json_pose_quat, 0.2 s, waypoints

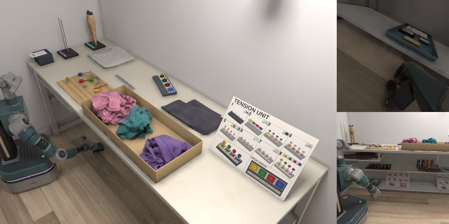R 548 23 12, -12 26 -96, 91 41 -1, 22, tips 16 21 107, 17 72 107, 6 43 74, -10 40 67, -22 39 60. Base. Camera 366 -1907 1827, 33 73 -60, 91 -41 0
{"arm": {"position": [0.548, 0.023, 0.012], "rotation": [0.122, -0.538, -0.831, -0.075], "gripper": 0.022, "thumb": [0.016, 0.021, 0.107], "index": [0.017, 0.072, 0.107], "middle": [0.006, 0.043, 0.074], "ring": [-0.010, 0.040, 0.067], "little": [-0.022, 0.039, 0.060]}, "base": [0.000, 0.000, 0.000]}

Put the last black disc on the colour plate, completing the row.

{"arm": {"position": [0.548, 0.024, 0.009], "gripper": 0.021, "thumb": [0.016, 0.021, 0.106], "little": [-0.021, 0.039, 0.059]}}
